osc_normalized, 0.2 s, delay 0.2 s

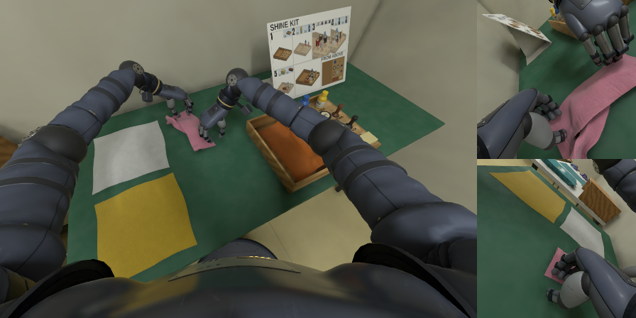R 542 64 22, 0 -1 -100, -38 92 -1, 24, tips 15 27 124, 21 67 125, 4 66 125, -12 67 121, -28 69 109. L 683 203 22, 0 -1 -100, -37 93 -1, 25, tips 15 -27 125, 21 -67 125, 4 -66 125, -13 -67 122, -27 -68 109. Base. Head -3 57. Camera 120 -3 524, 54 -3 -84, -5 -100 0

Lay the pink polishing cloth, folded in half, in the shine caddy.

[-0.003, 0.000, -0.013, 0.000, 0.000, 0.000, 0.49, 0.000, 0.000, 0.000, 0.000, 0.000, 0.000, 0.000, 0.000, 0.000, 0.000, 0.000, 0.000, 0.000, 0.000, 0.000, -0.003, 0.004, -0.014, 0.000, 0.000, 0.000, 0.49, 0.001, -0.003, -0.006, 0.000, 0.000, 0.000, 0.000, 0.000, 0.000, 0.000, 0.000, 0.000, 0.000, 0.000, 0.000, 0.000, 0.000, 0.000, 0.000, 0.000]
